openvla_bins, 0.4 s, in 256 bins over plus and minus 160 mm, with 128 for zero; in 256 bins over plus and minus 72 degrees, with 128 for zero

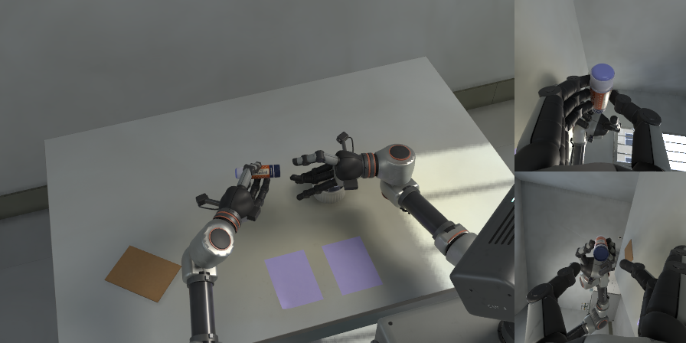R 96 -4 1508, -100 6 -4, -1 47 88, 59, tips 0 -39 144, 23 101 131, 0 37 147, -23 101 131. L -2 7 1500, 39 -63 67, -1 -73 -68, 24, tips 0 21 144, 23 -18 146, 0 -20 146, -23 -17 146. Camera 2005, -5 -67 -74

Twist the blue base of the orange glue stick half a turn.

123 128 128 128 128 128 113 128 131 128 128 127 129 128 125 128 128 127 129 128 128 128 128 128 128 18 128 128 128 128 128 128 128 128 128 128 128 128
